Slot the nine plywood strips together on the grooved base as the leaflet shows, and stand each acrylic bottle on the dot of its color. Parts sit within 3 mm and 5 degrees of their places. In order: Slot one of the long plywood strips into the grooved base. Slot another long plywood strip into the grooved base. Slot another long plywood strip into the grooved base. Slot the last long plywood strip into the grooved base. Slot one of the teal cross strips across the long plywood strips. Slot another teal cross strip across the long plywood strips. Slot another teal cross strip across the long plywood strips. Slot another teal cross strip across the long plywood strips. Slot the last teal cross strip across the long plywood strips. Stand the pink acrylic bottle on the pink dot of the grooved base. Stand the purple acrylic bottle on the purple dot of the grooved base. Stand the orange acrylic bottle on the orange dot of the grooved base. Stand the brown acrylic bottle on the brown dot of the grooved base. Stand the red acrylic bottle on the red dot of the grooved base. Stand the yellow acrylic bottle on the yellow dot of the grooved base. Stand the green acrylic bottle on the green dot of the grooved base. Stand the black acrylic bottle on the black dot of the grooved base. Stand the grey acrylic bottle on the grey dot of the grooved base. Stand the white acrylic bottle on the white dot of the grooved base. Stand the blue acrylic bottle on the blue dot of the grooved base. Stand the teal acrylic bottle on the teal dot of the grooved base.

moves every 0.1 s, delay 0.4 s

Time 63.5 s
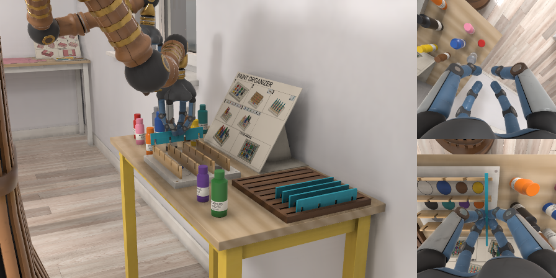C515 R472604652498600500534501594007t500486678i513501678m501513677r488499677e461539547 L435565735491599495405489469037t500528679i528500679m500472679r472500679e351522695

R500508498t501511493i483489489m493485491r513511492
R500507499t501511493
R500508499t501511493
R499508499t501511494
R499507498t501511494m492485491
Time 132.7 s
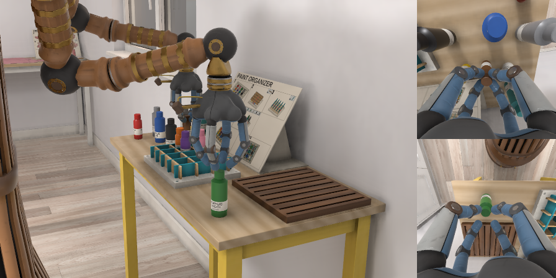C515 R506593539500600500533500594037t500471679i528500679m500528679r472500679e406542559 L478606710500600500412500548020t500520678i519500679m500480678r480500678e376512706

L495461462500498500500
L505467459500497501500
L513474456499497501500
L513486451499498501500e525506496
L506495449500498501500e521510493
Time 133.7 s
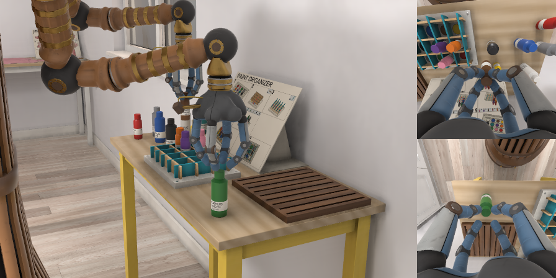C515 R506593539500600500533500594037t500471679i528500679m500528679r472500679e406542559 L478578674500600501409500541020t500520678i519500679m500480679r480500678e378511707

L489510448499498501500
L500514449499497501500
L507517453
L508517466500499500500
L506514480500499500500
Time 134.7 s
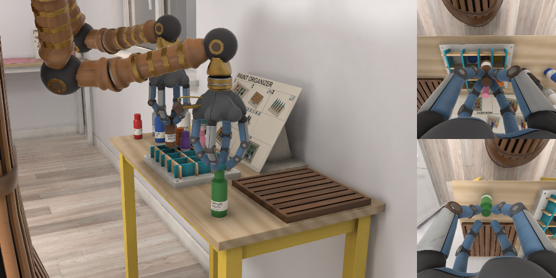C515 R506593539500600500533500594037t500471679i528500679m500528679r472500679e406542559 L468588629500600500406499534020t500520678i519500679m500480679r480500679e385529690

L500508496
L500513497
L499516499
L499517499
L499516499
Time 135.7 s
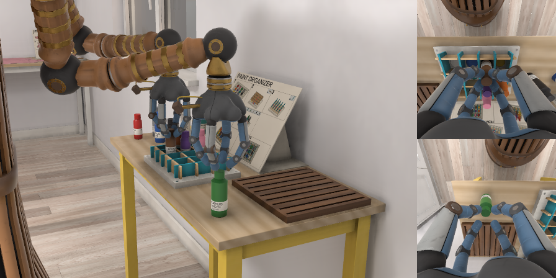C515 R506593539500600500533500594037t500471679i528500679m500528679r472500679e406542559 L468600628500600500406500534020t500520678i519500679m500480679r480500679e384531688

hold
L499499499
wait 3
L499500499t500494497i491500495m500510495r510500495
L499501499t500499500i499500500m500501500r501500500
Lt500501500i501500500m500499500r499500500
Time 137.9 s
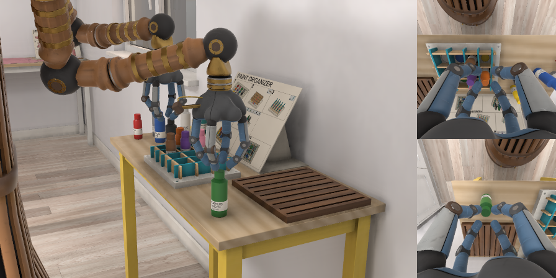C515 R506593539500600500533500594037t500471679i528500679m500528679r472500679e406542559 L462587644500600501406500533036t500528679i528500679m500472679r472500679e373523697

L478508548500499500500
L478508548
L477508549501499500500
L477508548
L477508548500499500500
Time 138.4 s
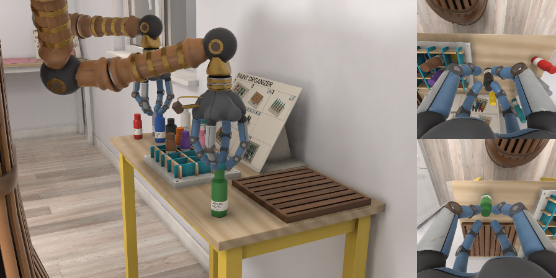C515 R506593539500600500533500594037t500471679i528500679m500528679r472500679e406542559 L450590671500600500405500532036t500528679i528500679m500472679r472500679e351512704

L478508548
L479508545500499500500
L483505536501499500500
L488503524
L494501511
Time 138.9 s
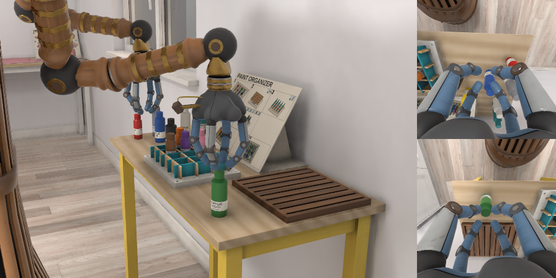C515 R506593539500600500533500594037t500471679i528500679m500528679r472500679e406542559 L437595699500600500405500530036t500528679i528500679m500472679r472500679e336503705

L498499502
hold
hold
L498507502
L496515504
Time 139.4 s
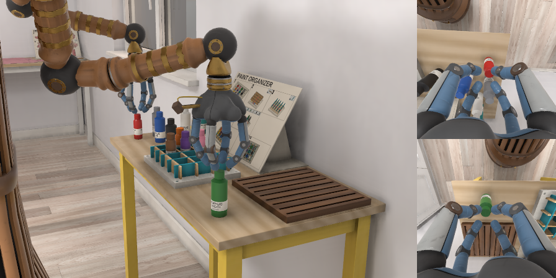C515 R506593539500600500533500594037t500471679i528500679m500528679r472500679e406542559 L430598716500600499404500529036t500528679i528500679m500472679r472500679e330499705

L497518503
L499516500
L499510498
hold
hold
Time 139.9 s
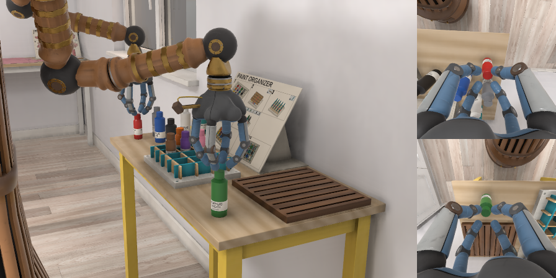C515 R506593539500600500533500594037t500471679i528500679m500528679r472500679e406542559 L429602717500600500404500529036t500528679i528500679m500472679r472500679e331500704

hold
hold
hold
Lt500496500i495500500m500505500r505500500
hold
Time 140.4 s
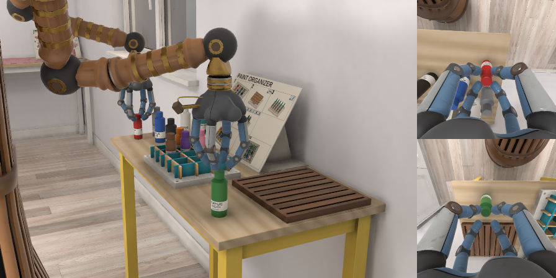C515 R506593539500600500533500594037t500471679i528500679m500528679r472500679e406542559 L429607718500600500404500529036t500528679i528500679m500472679r472500679e331502703

Lt500496500m500505500
Lt500496500i495500500m500505500r505500500
Lt500496500i495500500m500505500r505500500
Lt500496500i495500500m500505500r505500500
Lt500501500i498500500m500501500r501500500
Lt500496498i493500496m500508496r508500496
Lt500491495i486500492m500515492r515500492
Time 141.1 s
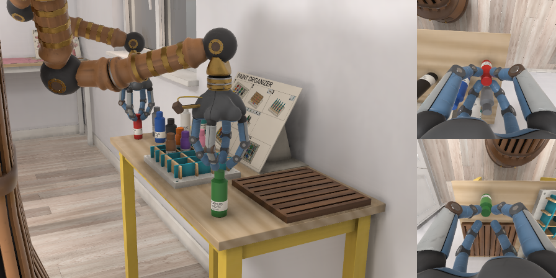C515 R506593539500600500533500594037t500471679i528500679m500528679r472500679e406542559 L429607718500600500404500529026t500523679i523500679m500477679r477500679e331502703

Lt500487492i481500488m500520488r520500488
L500494498t500488493i482500489
L501485496m500518489
L505477487i483500490
L512473473
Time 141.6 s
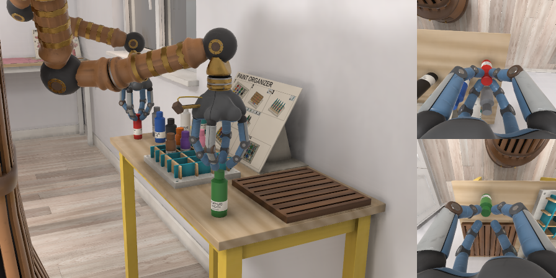C515 R506593539500600500533500594037t500471679i528500679m500528679r472500679e406542559 L429607718500600500404500529021t500521678i520500679m500480679r480500679e331502703

L518473462
L521474457500501500500
L521476456
L521476456
L521477455
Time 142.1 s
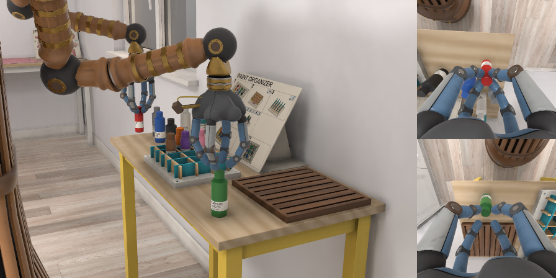C515 R506593539500600500533500594037t500471679i528500679m500528679r472500679e406542559 L433597710500600500404500529020t500520678i520500678m500481678r480500678e331500704

L522478454499501500500
L525481455
L529485457500501500500
L534491460
L539496464500501500500e553512499
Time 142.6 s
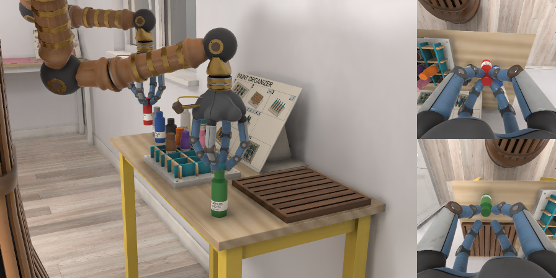C515 R506593539500600500533500594037t500471679i528500679m500528679r472500679e406542559 L443585688500600501404500530020t500520678i520500678m500481678r480500678e341504706

L542503469
L545509475500501500500
L546513477
L544515477500501499500
L536515479
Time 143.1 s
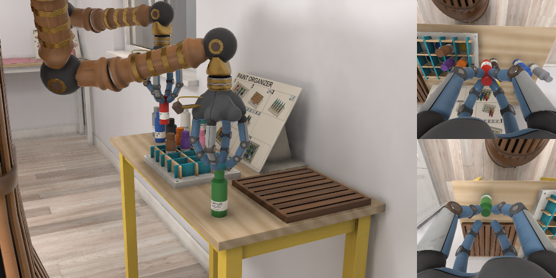C515 R506593539500600500533500594037t500471679i528500679m500528679r472500679e406542559 L463579665500600500405500531020t500520678i520500678m500481678r480500678e365511707

L524514484
L512510491i483501491r519499489
L504504497
hold
hold
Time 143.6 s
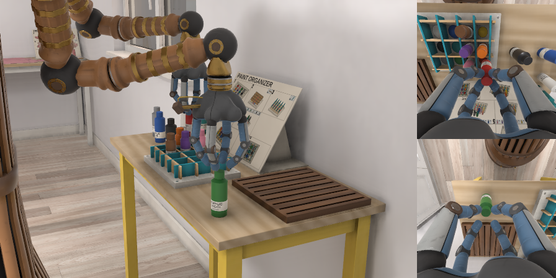C515 R506593539500600500533500594037t500471679i528500679m500528679r472500679e406542559 L485587653499600500405499533020t500520678i520500678m500481678r480500678e392517700

L499499499500501499500
hold
hold
L499503498
L499508498
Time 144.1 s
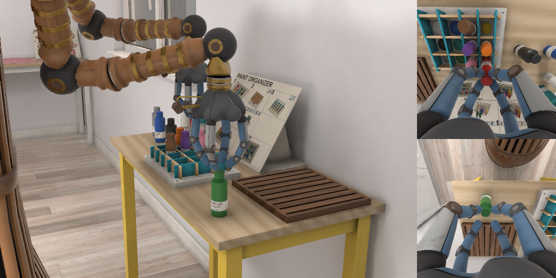C515 R506593539500600500533500594037t500471679i528500679m500528679r472500679e405542559 L488589652500600500406500533020t500520678i520500678m500481678r480500678e395518698

L499513498501500501500
L500516499
L500518499
L499517499e500503497
L499513499e500502498
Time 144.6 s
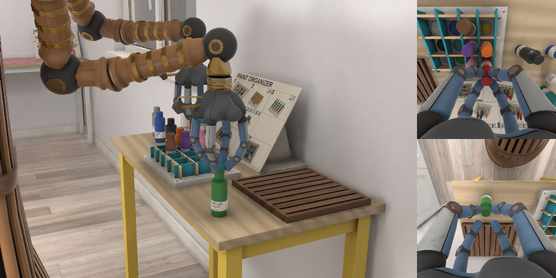C515 R506593539500600500533500594037t500471679i528500679m500528679r472500679e406542559 L487592651500600500406500533020t500520678i520500678m500481678r480500678e394519698

L499508499e500502498
L499505498e500501499
L499502499
L500500499
hold
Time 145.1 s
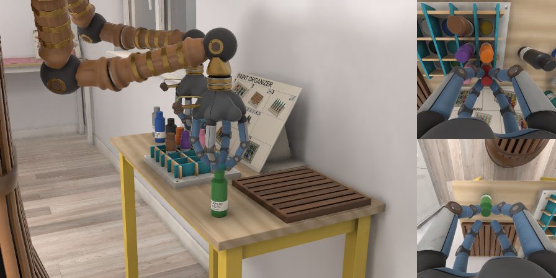C515 R506593539500600500533500594037t500471679i528500679m500528679r472500679e406542559 L488601651499600501406499533020t500520678i520500678m500481678r480500678e395521696

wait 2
L499500498t500494497i491501495m500509495r510499495
L499501499t500500501i499500500m500501500r501500500
Lt500501500i501500500m500499500r499500500
Lt500502500i502500500m500499500r498500500
L499499499t500502499i502500499m500498499r498500499
L499496498t500503500i503500500m500497500r497500500
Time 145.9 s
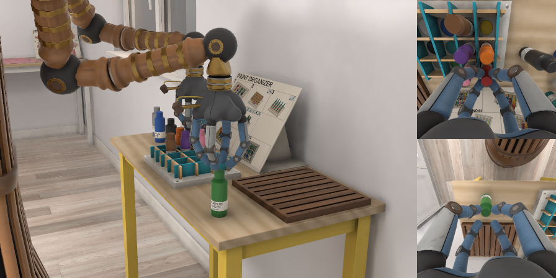C515 R506593539500600500533500594037t500471679i528500679m500528679r472500679e406542559 L488602651500600501406499533020t500520678i520500678m500481678r480500678e394521696

L499486499t500505500i506500500m500493500r494500500
L499476501
L499471510
L499473520
L499483532499500500500
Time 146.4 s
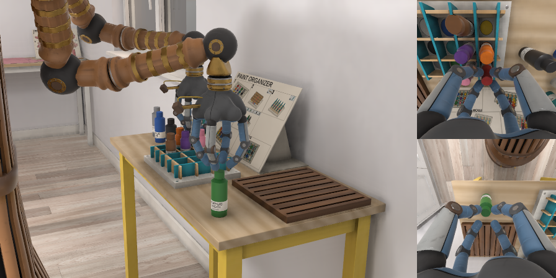C515 R506593539500600500533500594037t500471679i528500679m500528679r472500679e406542559 L487601651500600501406499533027t500524678i523500678m500477678r477500679e394521696

L499496542
L499506548e488489512
L498512548e490490510
L498515548e491492507
L498515544
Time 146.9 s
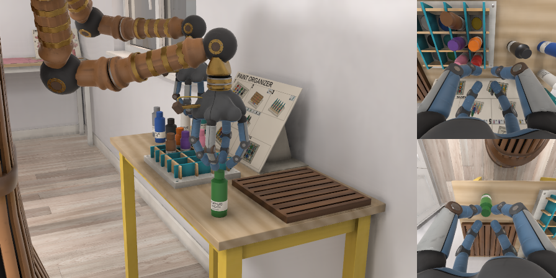C515 R506593539500600500533500594037t500471679i528500679m500528679r472500679e406542559 L487590663500600500406500533036t500528678i528500678m500472679r472500679e392516701

L498511535
L499506523
L499502511
hold
hold
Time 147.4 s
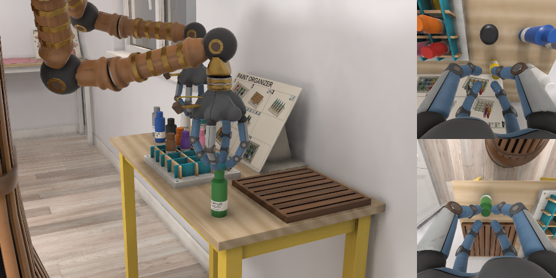C515 R506593539500600500533500594037t500471679i528500679m500528679r472500679e406542559 L487597689499600499406500533036t500528678i528500678m500472679r472500679e386511706

hold
L499508500
L499517502
L499519501
L499515499
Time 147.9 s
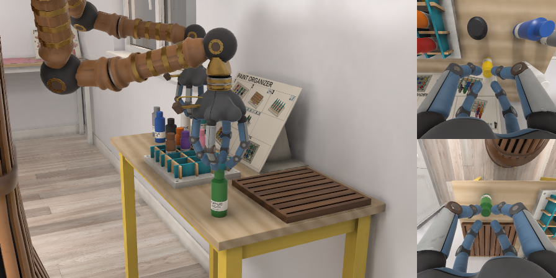C515 R506593539500600500533500594037t500471679i528500679m500528679r472500679e406542559 L487598693500600500406500533036t500528678i528500678m500472679r472500679e385511706

L499508498
hold
hold
hold
hold
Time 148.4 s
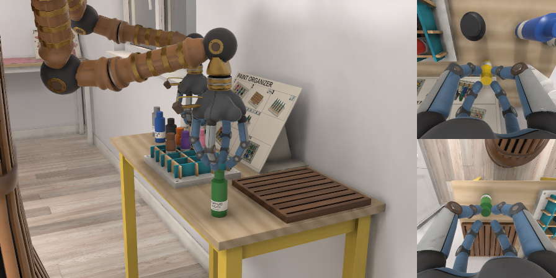C515 R506593539500600500533500594037t500471679i528500679m500528679r472500679e406542559 L486607694500600500406500533036t500528678i528500678m500472679r472500679e385514704

Lt500496500i496500500m500504500r505500500
hold
Lm500505500
Lt500496501i496500500m500505500r505500500
Li496500500m500505500r505500500
Lt500496500i496500500m500505500r505500500
Lt500497500i496500500m500502500r501500500
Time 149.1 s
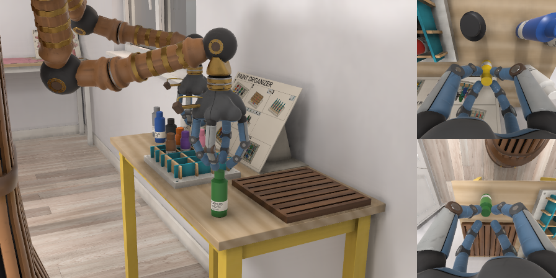C515 R506593539500600500533500594037t500471679i528500679m500528679r472500679e406542559 L487607694500600500406500533030t500524678i525500678m500475679r476500679e385514704

Lt500497498i497500498m500504497r505500497
Lt500492495i490500494m500511493r512500493
Lt500488493i484500491m500517490r518500490
L499494498t500491496i488500494m500513494r514500493
L499486496m500513494e500494505
L496480486t500492496e498494505
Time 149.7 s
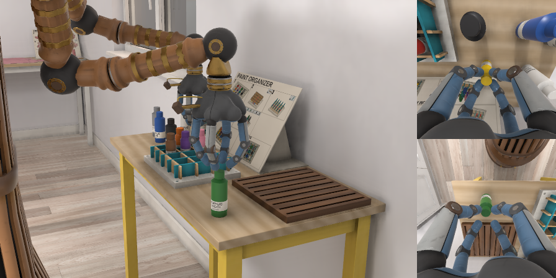C515 R506593539500600500533500594037t500471679i528500679m500528679r472500679e406542559 L487607694500600500406500533023t500521679i522500679m500479679r479500680e385514704

L492478471i488500494e496499501
L489479459t500490495i486500493m500515492r515499492e494503498
L486480453t500489494i484500492m500517491r517499491e495505497
L481481452t500488493i483500490m500518490r519499489e493506496
L476483454e490507496
